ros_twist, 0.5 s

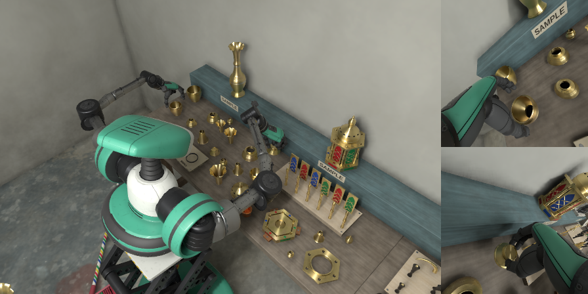R 632 -35 93, -1 -1 -100, 70 -72 0, 28, tips 15 24 124, 23 68 126, 6 67 125, -10 43 56, -22 42 51. L 526 550 87, 0 -1 -100, -100 3 0, 84, tips 15 3 124, 24 -96 126, 6 -96 125, -10 -40 66, -22 -39 59. Base. Camera -198 -687 1208, 43 53 -73, 73 -68 -7

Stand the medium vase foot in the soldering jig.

right_twist: {linear: {x: -0.091, y: 0.133, z: 0.000}, angular: {x: -0.01, y: -0.01, z: 0.67}}
right_gripper: {position: 0.013}
right_thumb: {thumb_x: 0.000, thumb_y: 0.000, thumb_z: 0.000}
right_index: {index_x: 0.000, index_y: 0.000, index_z: 0.000}
right_middle: {middle_x: 0.000, middle_y: 0.000, middle_z: 0.000}
right_ring: {ring_x: 0.000, ring_y: 0.000, ring_z: 0.000}
right_little: {little_x: 0.000, little_y: 0.000, little_z: 0.000}
left_twist: {linear: {x: 0.000, y: 0.000, z: 0.000}, angular: {x: 0.00, y: 0.00, z: 0.00}}
left_gripper: {position: 0.084}
left_thumb: {thumb_x: 0.000, thumb_y: 0.000, thumb_z: 0.000}
left_index: {index_x: 0.000, index_y: 0.000, index_z: 0.000}
left_middle: {middle_x: 0.000, middle_y: 0.000, middle_z: 0.000}
left_ring: {ring_x: 0.000, ring_y: 0.000, ring_z: 0.000}
left_little: {little_x: 0.000, little_y: 0.000, little_z: 0.000}
cmd_vel: {linear: {x: 0.000, y: 0.000}, angular: {z: 0.000}}
